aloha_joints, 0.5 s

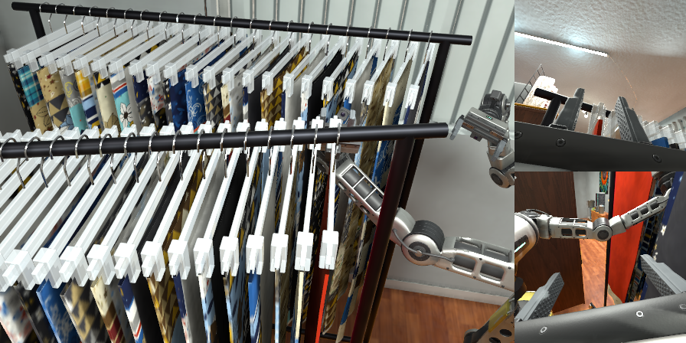R joints 27 39 18 132 -59 83 -32, 301 -151 1263, 10 98 -16, 97 -6 24, 110. L joints 81 1 -13 40 -138 -76 -129, 569 283 1515, -16 47 87, 94 33 0, 45. Torso joints 477. Camera 340 1058 2000, 37 -69 -62, -88 -47 0
[1.422, 0.012, -0.232, 0.701, -2.406, -1.332, -2.248, 0.41, 0.473, 0.673, 0.308, 2.304, -1.022, 1.444, -0.555, 1.00, 0.477]

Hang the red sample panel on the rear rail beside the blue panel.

[1.375, 0.036, -0.229, 0.758, -2.399, -1.320, -2.245, 0.38, 0.473, 0.673, 0.307, 2.305, -1.022, 1.443, -0.554, 1.00, 0.477]
